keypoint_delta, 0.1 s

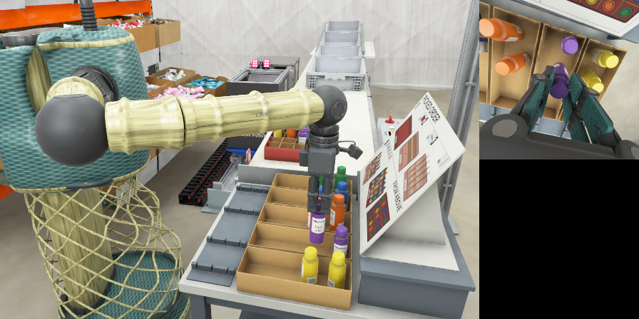R 176 455 760, 1 100 0, -27 0 -96, 23. Base. Camera 631, -1 41 91, 100 2 0

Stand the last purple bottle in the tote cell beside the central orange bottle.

R501459517493499477505499522 B500500500
